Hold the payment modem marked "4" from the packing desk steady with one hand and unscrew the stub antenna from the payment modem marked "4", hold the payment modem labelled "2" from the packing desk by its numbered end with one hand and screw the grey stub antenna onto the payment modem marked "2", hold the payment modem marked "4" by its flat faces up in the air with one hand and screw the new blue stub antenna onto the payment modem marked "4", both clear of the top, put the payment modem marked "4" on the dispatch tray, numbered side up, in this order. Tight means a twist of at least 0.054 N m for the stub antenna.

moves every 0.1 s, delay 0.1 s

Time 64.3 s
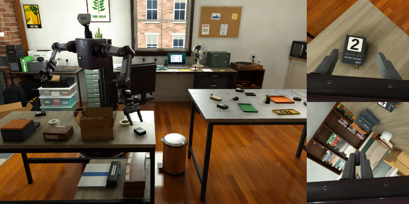C519 R259603700506532405571565526008e246548834 L470649582538582457424500435074e448540667

L510512496499504500500
L512517493499505500500
L511517492500504500500
L509517492500503500500
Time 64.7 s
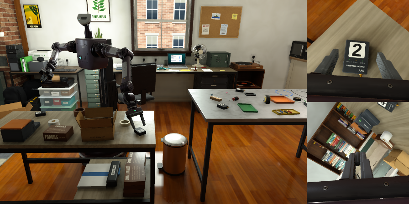C519 R260603700506532405571565526008e245548834 L474655579535582454420500440074e445543664

L507515493
L506512494
L504508496
L502504498
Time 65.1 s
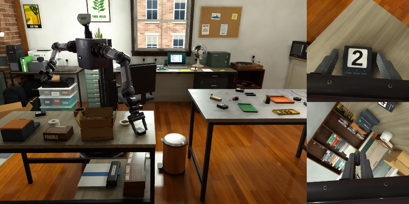C519 R259603700506532405571565526008e246548834 L477661576534582454419500441074e440550660

L501501500
hold
L500499501
hold
L500499501500500500460
L500498501500500500460
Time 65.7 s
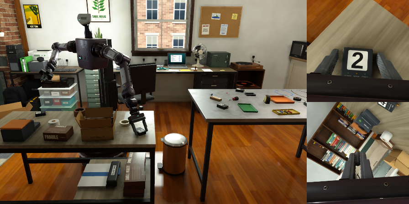C519 R260603700506532405571565526008e246548834 L478663575534582454419500441074e438553659

L500498501500500500460
hold
hold
L500499502500500500460
L500499502500500500490
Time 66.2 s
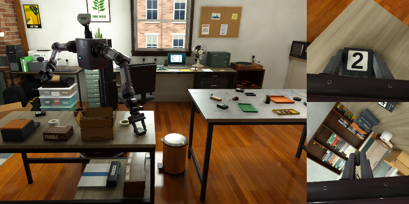C519 R260603700506532405571565526008e246548834 L478663575534582454419500441055e438553659

L500499501500500500490
L500499501500500500490
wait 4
R497502504502501501500 L499492502
R493505506504503501500 L499483502499500501500
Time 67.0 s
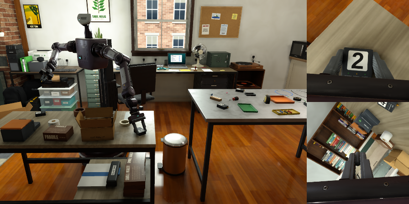C519 R259604700506532406571565527008e246548834 L478663575534582454419500441054e438553659

R488508506505504500500 L496469502498501502500
R486512505507504500500 L491457504498501504500
R487513501507504500500 L485448506496502507500e528467530
R490511497505504500500 L480445507495503509500e527470535
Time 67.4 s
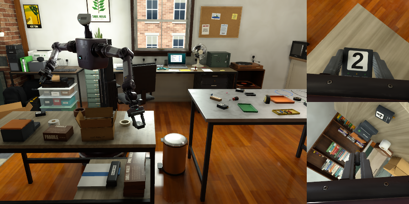C519 R255607702501540408572564528008e246547834 L476651575531582452419497442054e446542664

R494507496 L476445508494503511500e523472538
R498503497 L474444508494504512500e519476538
L471445509494504512500e516481538
R500500501 L467447511495504512500
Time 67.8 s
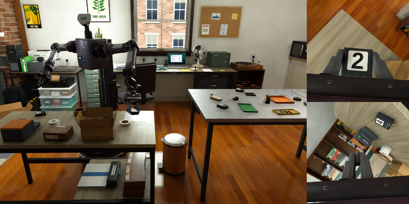C519 R252611700498544410573562528008e244549831 L464624579514581443418477448054e456530681

L461453513495503512500
L456460514496503512500
L450469516497503511500
L446477518497503510500
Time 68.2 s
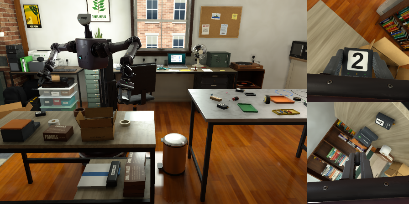C519 R252611700498544410573562528008e244549831 L447605584498578437421460453054e461524696

L443487519498502509500e503504511
L442495519499502509500e503507506
L442502520500502508500e501506498
L442505520501501507500e500507492
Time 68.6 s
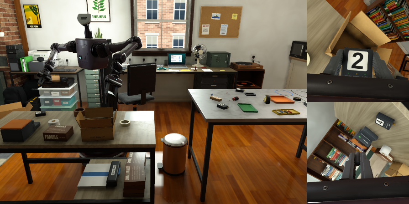C519 R252611700498544410573562528008e244549831 L422601592486575436426449457054e462524702

L442506520501501506500
L442506520501501506500
L442506520501501506500
L442507520501502507500
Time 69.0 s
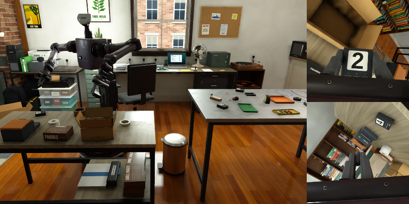C519 R252611700498544410573562528008e244549831 L396604601478575437430443457054e462527697

L443507520500502507500e492512472
L443506520500501506500e490515469
L443506520501501506500e485516462
L443506520501501506500e481517460
